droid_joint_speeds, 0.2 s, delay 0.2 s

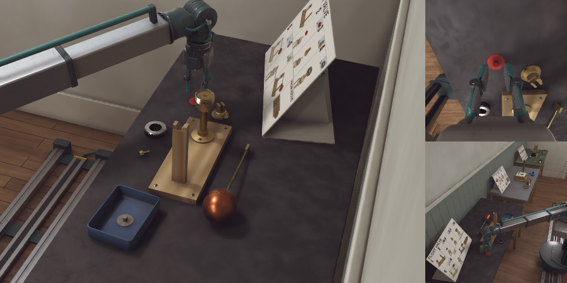R joints -49 97 239 241 0 -97 -40, 658 709 45, 0 0 -100, 100 -1 0, 29. Torso joints 488. Camera 1102 -753 1092, -20 75 -63, 95 30 5

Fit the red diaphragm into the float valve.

[0.00, -0.02, -0.001, -0.001, 0.00, 0.02, 0.00, 0.70, 0.000]
